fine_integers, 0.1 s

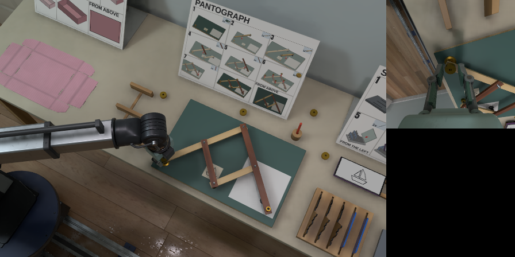R 667 417 63, 0 0 -100, 24 97 0, 33. Base. Camera 997 123 1239, -23 33 -92, 88 47 -5
66744,41689,6332,-3811,-31151,-29,3281,0,0,0

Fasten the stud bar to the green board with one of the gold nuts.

66745,41688,6332,7341,-30508,-9,3285,-1,0,0
